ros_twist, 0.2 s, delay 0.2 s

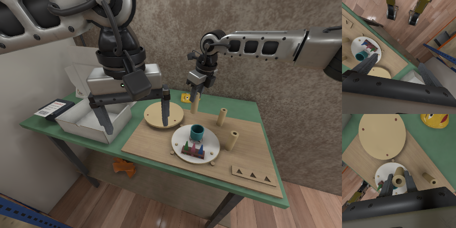R 546 -212 192, 15 9 -98, 51 -86 0, 29. L 341 10 281, 0 0 -100, 0 100 0, 110. Base. Camera 123 -18 483, 75 -16 -64, -21 -98 0

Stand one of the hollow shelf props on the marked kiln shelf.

right_twist: {linear: {x: -0.149, y: 0.157, z: -0.032}, angular: {x: 0.00, y: 0.00, z: 0.00}}
right_gripper: {position: 0.000}
left_twist: {linear: {x: 0.000, y: 0.000, z: 0.000}, angular: {x: 0.00, y: 0.00, z: 0.00}}
left_gripper: {position: 0.110}
cmd_vel: {linear: {x: 0.000, y: 0.000}, angular: {z: 0.00}}
